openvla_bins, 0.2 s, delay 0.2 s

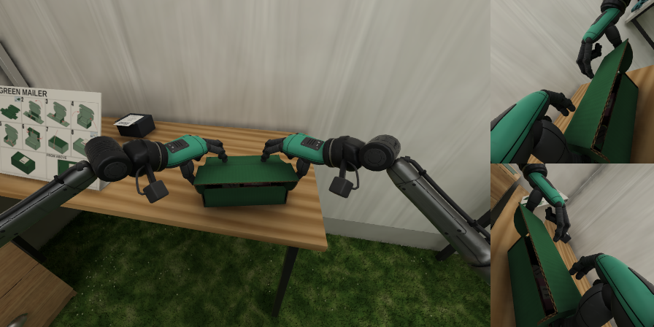R 88 12 485, -30 48 83, -73 -67 12, 73, tips 15 3 124, 24 90 125, 6 91 125, -10 40 66, -21 39 60. L -91 14 479, 26 46 85, -67 72 -18, 73, tips 15 -2 124, 24 -90 125, 6 -91 125, -10 -40 66, -21 -39 59. Base. Head 0 21. Camera 1201, 0 -81 -59

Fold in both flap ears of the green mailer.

128 126 127 128 127 130 187 128 128 128 128 128 128 128 128 128 128 128 128 128 128 128 128 127 127 130 129 126 188 128 128 128 128 128 128 128 128 128 128 128 128 128 128 128 128 128 128 128 128
